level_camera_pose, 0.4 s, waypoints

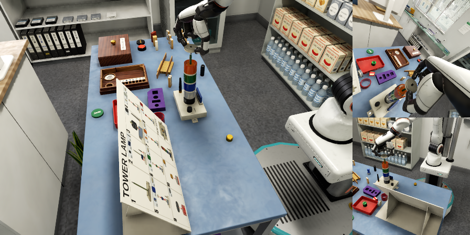R 46 435 771, -2 100 2, -65 -3 76, 26, tips 23 34 155, 24 99 157, 9 63 91, -14 60 82, -31 59 74. Base. Camera 710, -1 71 70, 100 2 0
R512609443498600502435497576026t500500500i500500500m500500500r500500500l500500500 B500500500

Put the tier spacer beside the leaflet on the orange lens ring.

R512610442498600502435497576011t501505499i501495499l501500500
